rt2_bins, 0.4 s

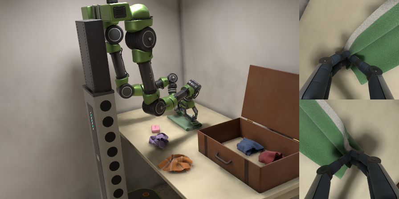R 467 -52 61, 28 1 -96, 74 -64 21, 0, tips 0 -7 145, 12 9 147, -12 9 147. L 486 146 55, 35 1 -94, -74 -61 -28, 0, tips 0 9 146, 12 -6 147, -12 -7 147. Base. Camera -509 -1608 815, 38 87 -31, 90 -43 -9

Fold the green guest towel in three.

0 119 128 120 128 134 128 255 128 128 128 128 128 128 128 128 128 121 127 123 128 132 128 255 128 128 128 128 128 128 128 128 128 128 128 128
